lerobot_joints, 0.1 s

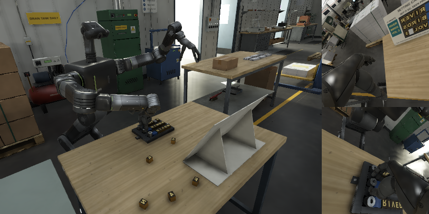R joints 97 27 -104 80 132 -81 -99, 442 -83 45, 0 0 -100, -81 59 1, 31, tips 15 23 125, 24 70 126, 6 69 125, -10 40 66, -21 39 60. L joints 105 52 -56 86 73 -100 27, 540 339 357, 0 0 -100, -100 1 0, 96, tips 15 12 123, 21 -106 124, 4 -106 125, -13 -107 122, -28 -104 102. Torso joints 244. Base. Camera 980 -852 612, -44 79 -42, 88 47 -4
{"right_j1.pos": 96.9, "right_j2.pos": 26.9, "right_j3.pos": -104.2, "right_j4.pos": 79.5, "right_j5.pos": 132.0, "right_j6.pos": -80.9, "right_j7.pos": -99.2, "right_grip.pos": 33, "right_thumb_x.pos": 14.8, "right_thumb_y.pos": 23.3, "right_thumb_z.pos": 124.5, "right_index_x.pos": 24.0, "right_index_y.pos": 69.8, "right_index_z.pos": 125.6, "right_middle_x.pos": 6.1, "right_middle_y.pos": 69.5, "right_middle_z.pos": 125.4, "right_ring_x.pos": -9.7, "right_ring_y.pos": 40.2, "right_ring_z.pos": 65.7, "right_little_x.pos": -21.1, "right_little_y.pos": 39.4, "right_little_z.pos": 59.5, "left_j1.pos": 104.8, "left_j2.pos": 52.2, "left_j3.pos": -55.7, "left_j4.pos": 85.8, "left_j5.pos": 72.7, "left_j6.pos": -100.3, "left_j7.pos": 26.5, "left_grip.pos": 100, "left_thumb_x.pos": 15.1, "left_thumb_y.pos": 12.0, "left_thumb_z.pos": 123.1, "left_index_x.pos": 21.1, "left_index_y.pos": -105.7, "left_index_z.pos": 124.2, "left_middle_x.pos": 4.0, "left_middle_y.pos": -106.2, "left_middle_z.pos": 125.3, "left_ring_x.pos": -12.5, "left_ring_y.pos": -106.9, "left_ring_z.pos": 121.5, "left_little_x.pos": -28.1, "left_little_y.pos": -104.4, "left_little_z.pos": 102.2, "t1.pos": 243.8, "forward.pos": 0.0, "left.pos": 0.0, "turn_left.pos": 0.0}

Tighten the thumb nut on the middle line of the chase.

{"right_j1.pos": 96.4, "right_j2.pos": 18.3, "right_j3.pos": -104.4, "right_j4.pos": 72.3, "right_j5.pos": 127.7, "right_j6.pos": -96.1, "right_j7.pos": -120.3, "right_grip.pos": 33, "right_thumb_x.pos": 15.0, "right_thumb_y.pos": 22.7, "right_thumb_z.pos": 124.6, "right_index_x.pos": 24.1, "right_index_y.pos": 69.1, "right_index_z.pos": 125.7, "right_middle_x.pos": 6.2, "right_middle_y.pos": 69.7, "right_middle_z.pos": 125.5, "right_ring_x.pos": -9.8, "right_ring_y.pos": 40.2, "right_ring_z.pos": 65.8, "right_little_x.pos": -20.8, "right_little_y.pos": 39.4, "right_little_z.pos": 59.5, "left_j1.pos": 104.6, "left_j2.pos": 52.3, "left_j3.pos": -55.8, "left_j4.pos": 85.9, "left_j5.pos": 72.7, "left_j6.pos": -100.2, "left_j7.pos": 26.6, "left_grip.pos": 100, "left_thumb_x.pos": 15.1, "left_thumb_y.pos": 12.0, "left_thumb_z.pos": 123.1, "left_index_x.pos": 21.1, "left_index_y.pos": -105.7, "left_index_z.pos": 124.2, "left_middle_x.pos": 4.0, "left_middle_y.pos": -106.2, "left_middle_z.pos": 125.3, "left_ring_x.pos": -12.5, "left_ring_y.pos": -106.9, "left_ring_z.pos": 121.5, "left_little_x.pos": -28.1, "left_little_y.pos": -104.4, "left_little_z.pos": 102.2, "t1.pos": 244.5, "forward.pos": 0.0, "left.pos": 0.1, "turn_left.pos": 0.0}
